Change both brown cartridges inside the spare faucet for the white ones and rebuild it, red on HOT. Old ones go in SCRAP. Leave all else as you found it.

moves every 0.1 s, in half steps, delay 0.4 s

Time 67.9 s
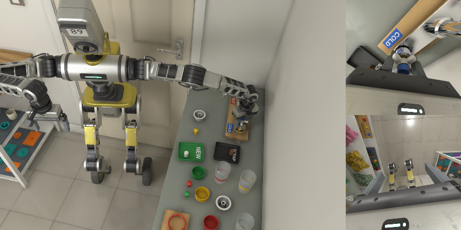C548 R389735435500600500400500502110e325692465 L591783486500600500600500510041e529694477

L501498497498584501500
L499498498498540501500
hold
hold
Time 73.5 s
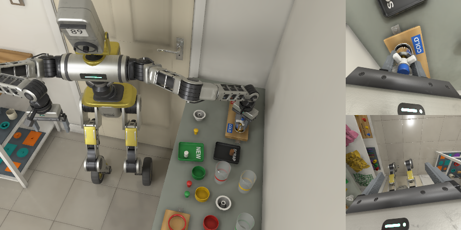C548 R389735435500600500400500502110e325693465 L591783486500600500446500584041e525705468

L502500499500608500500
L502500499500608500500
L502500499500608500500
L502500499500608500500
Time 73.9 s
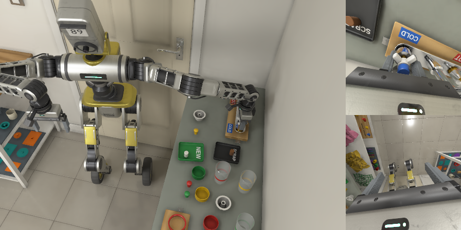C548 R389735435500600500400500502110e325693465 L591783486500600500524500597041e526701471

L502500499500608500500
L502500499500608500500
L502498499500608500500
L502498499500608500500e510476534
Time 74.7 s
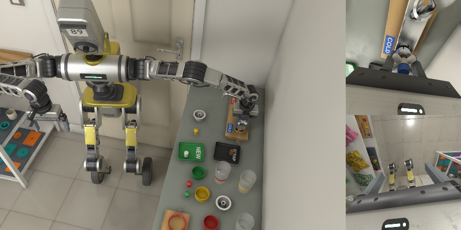C548 R389735435500600500400500502110e325693465 L591783486500600500595500470041e529691481

L500500500500506500490
hold
hold
hold
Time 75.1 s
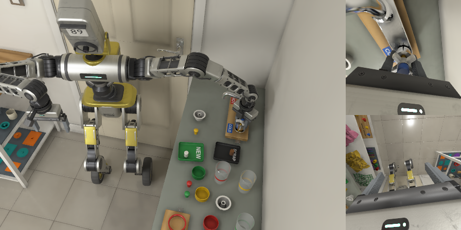C548 R389735435500600500400500502110e325692465 L591783486500600500563500423041e531689485

L502500499500502500525
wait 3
L500500500
hold
L498486501
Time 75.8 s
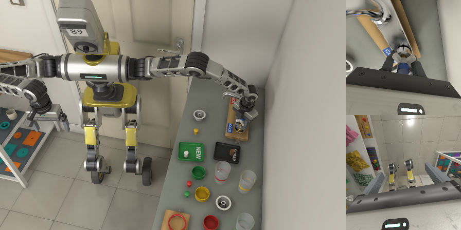C548 R389735435500600500400500502110e325693465 L591783486500600500563500422046e531689485

L500464500
L500440500500494500500
L501422502500486500500
L502420515500472500500
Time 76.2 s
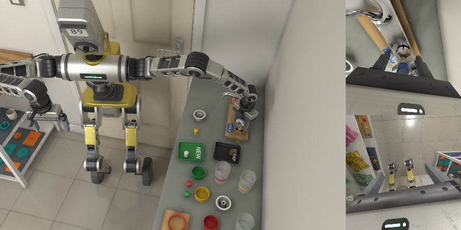C548 R389735435500600500400500502110e325693465 L591782486500600500562500422066e530688485

L507426533500456500500
L512438556500442500500
L515450576500434500500
L518460588498430501500
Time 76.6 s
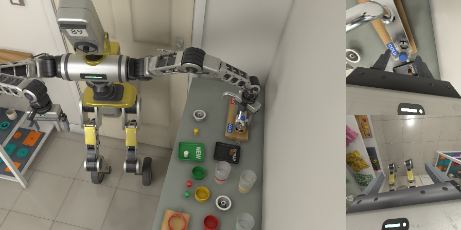C548 R389735435500600500400500502110e325692465 L592764488501600500574500433066e526682485

L521470596500430500500
L521480603501430502500
L521488603500428500500
L522500598500430500500
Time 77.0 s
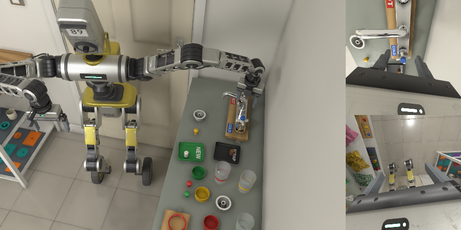C548 R389735435500600500400500502110e325693465 L595754503500600500596500471066e527680489

L518514588502436499500e537540531
L513526565502448499500e531544516
L508534538502460499500
L504530517500474500500
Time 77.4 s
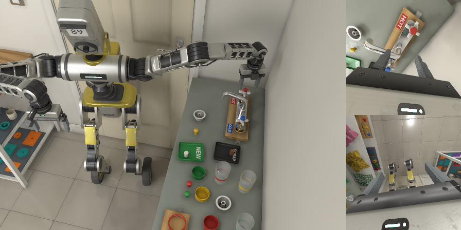C548 R389735435500600500400500502110e325693465 L600752527500600499595500531066e534685498

L500516504500490500500
hold
hold
hold
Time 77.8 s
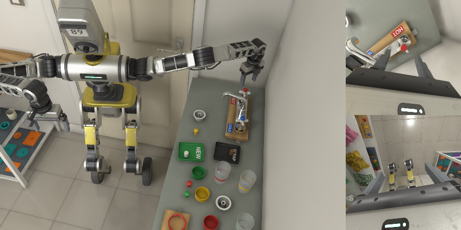C548 R389735435500600500400500502110e325693465 L602758535500600500584500555066e539692501

hold
L500520500
L500544500
L500560500
L500568500
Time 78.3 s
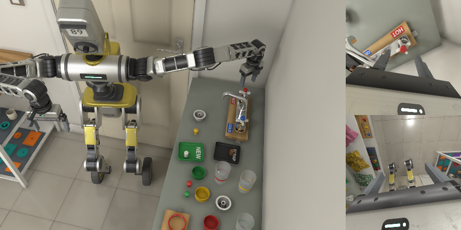C548 R389735435500600500400500502110e325693465 L602758535500600500584500555066e539692501

L500568500
L500560500
L500548500
L498536501
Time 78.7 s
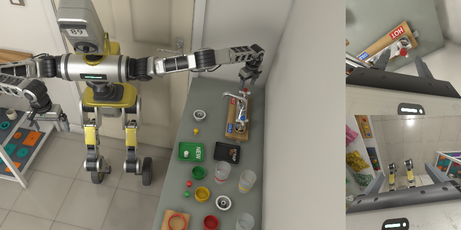C548 R389735435500600500400500502110e325693465 L602768535500600500584500554066e541696501

L500518500
hold
L500500500
hold
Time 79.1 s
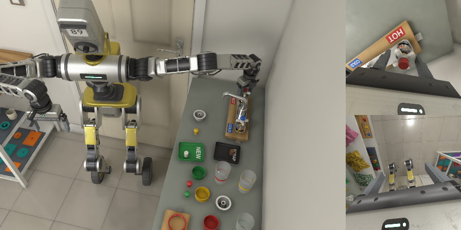C548 R389735435500600500400500502110e325693465 L602781535500600500584500554066e543700502

L500500500500500500460
L500500500500500500460
L500500500500500500460
L500500500500500500490
L500500500500500500490
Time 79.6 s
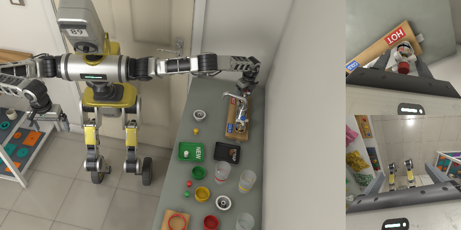C548 R389735435500600500400500502110e325693465 L602782535500600500584500554058e543701502

L500500500500500500490
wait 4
L500500500500456500500
L500500500500412500500
L500500500500396500500
L500500500500396500500
L500500500500394500500
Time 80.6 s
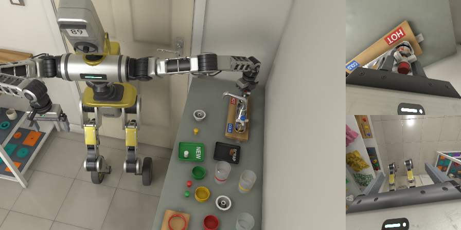C548 R389735435500600500400500502110e325693465 L602782535500600500576500565041e543701502

L500500500500394500500
L500500500500394500500
L499500498500394500500
L499500498500396500500
